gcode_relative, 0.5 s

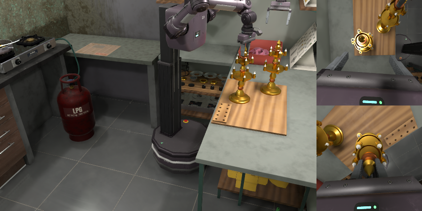R 485 -69 1108, 0 0 -100, -28 -96 0, 31. L 569 206 1236, 6 -35 -93, -99 -17 0, 110. Base. Camera 1072 -1711 1763, -52 68 -51, 81 59 -4

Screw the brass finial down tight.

T1 G91 G1 X0.0 Y-0.2 Z-0.3 A0.1 B-0.1 C-58.7 S0.0
